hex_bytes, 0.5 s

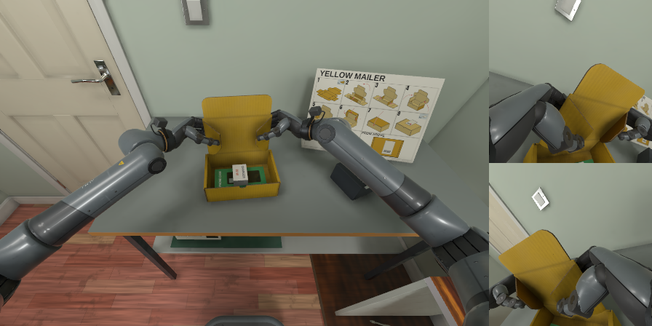R 49 384 504, -92 38 -10, -11 -1 99, 33, tips 16 10 123, 25 60 125, 6 59 125, -14 63 121. L -93 389 486, 91 40 10, 10 1 -99, 37, tips 16 -11 124, 25 -64 124, 6 -65 125, -14 -62 121. Base. Head 0 47. Camera 554, 0 73 68, 100 0 0

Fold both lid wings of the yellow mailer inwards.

80F7FA832800800800FFF8159627C77EE72D7BD8007B87DD81179F8008117FF82D800800800BED80375F7ED7FA8347F78008287F48017E97F4800800800800800
